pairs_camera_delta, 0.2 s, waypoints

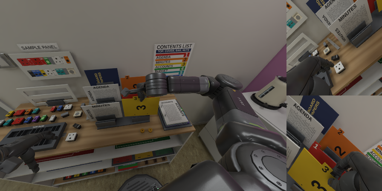R -11 19 524, -4 65 76, -29 -74 61, 0, tips 17 42 123, 22 53 126, 7 51 125, -13 48 121, -27 49 110. L -396 230 391, -1 74 67, 8 67 -74, 96, tips 15 12 123, 21 -106 124, 4 -106 125, -13 -107 122, -28 -104 102. Base. Camera 579, 1 -74 -67

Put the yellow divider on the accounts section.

R: position x=+18 y=-24 z=-16 rotation rx=-6.5 ry=+1.3 rz=+5.2 thumb thumb_x=+4 thumb_y=+35 thumb_z=-21 index index_x=-3 index_y=-23 index_z=-11 middle middle_x=-2 middle_y=-9 middle_z=-5 ring ring_x=+1 ring_y=-4 ring_z=-2 little little_x=+0 little_y=+1 little_z=+0 | L: position x=+0 y=+0 z=+0 rotation rx=+0.0 ry=-0.1 rz=+0.1 | base forward=+0 left=+0 turn_left=+0.0
